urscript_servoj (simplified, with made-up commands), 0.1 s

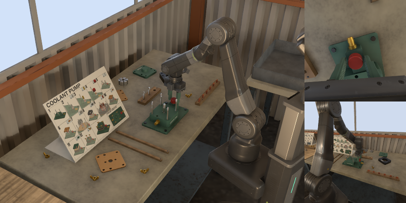R joints -13 33 94 0 53 96, 514 34 72, 0 0 -100, -99 -12 0, 42. Torso joints 444. Base. Camera -678 1226 1169, 63 -55 -55, -65 -76 1
servoj([-0.2187, 0.5730, 1.6448, -0.0028, 0.9203, 1.6718])
rq_move(158)
set_torso([0.444])
set_base([0.000, 0.000, 0.0000])

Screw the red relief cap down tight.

servoj([-0.2186, 0.5719, 1.6451, -0.0013, 0.9213, 1.2084])
set_base([0.000, 0.000, -0.0001])
